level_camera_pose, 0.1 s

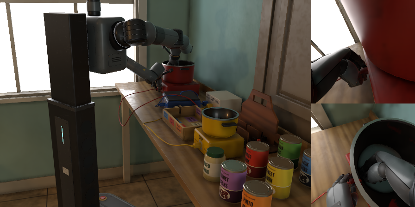R 70 457 1992, -53 83 -17, 51 47 73, 0, tips 16 49 121, 24 55 126, 6 52 125, -13 41 63. L 26 537 1977, 21 94 29, 41 18 -89, 10, tips 12 -32 122, 25 -60 124, 6 -57 124, -13 -42 57. Base. Camera 574, 0 31 95, 100 -1 0
R518614748447583483551547573000t500500500i500500500m500500500r500500500 L507634744521594529541518411010t500500500i500500500m500500500r500500500 B500500500

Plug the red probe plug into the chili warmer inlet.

R518615748447583483550547573000t502499500i500495498m500496498 L507634744526593527533518407000t513453470i498527486m500526484r500501501
